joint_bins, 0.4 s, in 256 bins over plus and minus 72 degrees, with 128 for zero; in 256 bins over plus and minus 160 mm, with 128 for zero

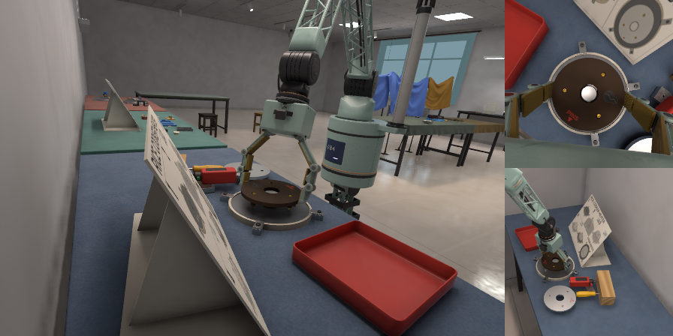R joints -29 49 99 2 16 -2, 815 439 50, 23 14 -96, 49 -87 0, 165. Torso joints 157. Camera 1217 1007 336, -49 -82 -30, -87 49 8

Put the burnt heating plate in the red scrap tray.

128 125 128 128 131 129 214 128
